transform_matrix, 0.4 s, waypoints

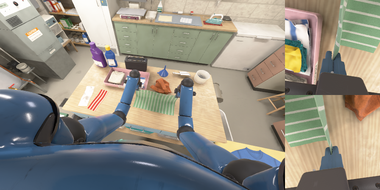R 585 -191 133, 15 0 -99, 99 -2 15, 2. L 590 170 131, 16 0 -99, -99 1 -16, 5. Base. Camera 98 15 851, 52 11 -85, 21 -98 0
right matrix: 0.018 0.988 0.153 0.585 1.000 -0.019 0.002 -0.191 0.005 0.153 -0.988 0.133; gripper: 0.002
left matrix: -0.011 -0.988 0.157 0.590 -1.000 0.011 0.002 0.170 -0.004 -0.157 -0.988 0.131; gripper: 0.005
base: 0.000 0.000 0.000

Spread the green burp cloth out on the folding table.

right matrix: 0.018 0.988 0.152 0.584 1.000 -0.018 0.002 -0.191 0.005 0.152 -0.988 0.134; gripper: 0.000
left matrix: -0.011 -0.988 0.157 0.590 -1.000 0.012 0.002 0.170 -0.004 -0.157 -0.988 0.131; gripper: 0.000
